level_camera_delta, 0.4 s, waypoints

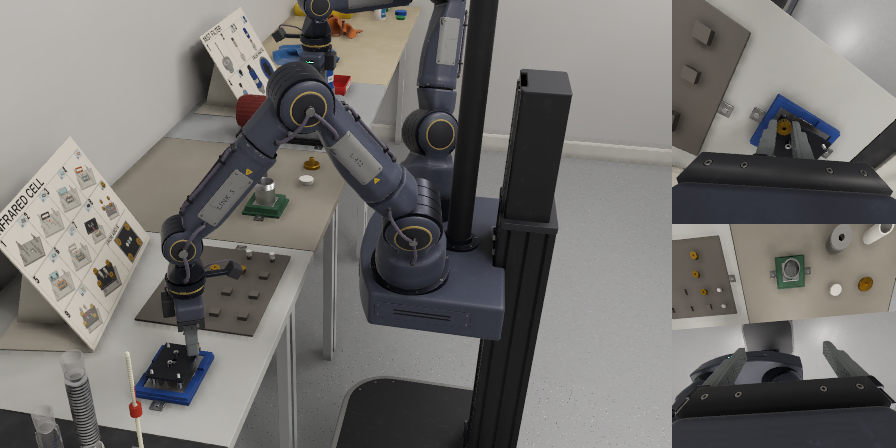R -39 586 1602, 0 100 0, 20 0 98, 110. L -253 854 1045, -1 100 0, 27 0 -96, 20. Base. Camera 900, 1 50 87, 100 -1 0

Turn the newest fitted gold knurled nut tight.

R500500500500500500500 L502501500499612499490 B500500500
